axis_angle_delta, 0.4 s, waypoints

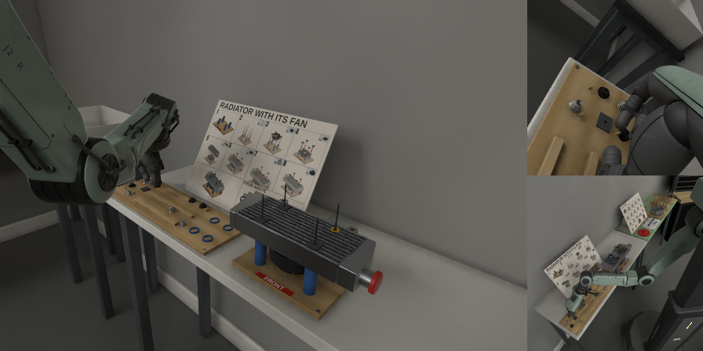R 10 634 32, 9 2 -100, -66 75 -5, 13, tips 22 34 129, 23 80 131, 8 52 89, -13 48 80. Base. Camera 384 -228 445, -5 92 -39, 100 7 4

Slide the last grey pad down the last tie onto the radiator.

position: -2.7 2.2 -1.1; rotation: 0.19 0.24 0.95 2.6; gripper: 1.4; thumb: 0.0 0.0 0.0; index: 0.0 0.0 -0.1; middle: 0.0 0.0 0.0; ring: 0.0 0.0 0.0
base: 0.0 0.0 0.0
